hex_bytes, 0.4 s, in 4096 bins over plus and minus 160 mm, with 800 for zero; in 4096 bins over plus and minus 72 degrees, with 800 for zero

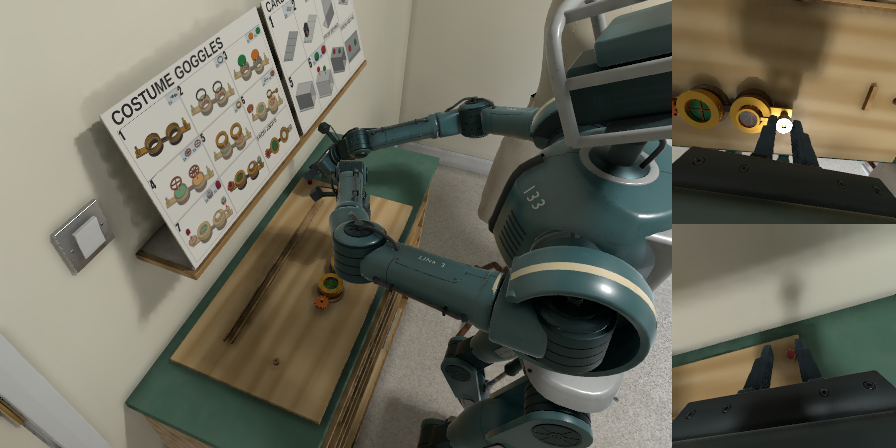R -75 848 1050, -64 70 31, 44 0 90, 31. L 36 841 770, 1 100 -2, 51 1 86, 21. Base. Camera 911, 0 71 70, 100 0 0

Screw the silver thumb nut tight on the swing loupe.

800800800800800800B82800800800800800800AD2800800800
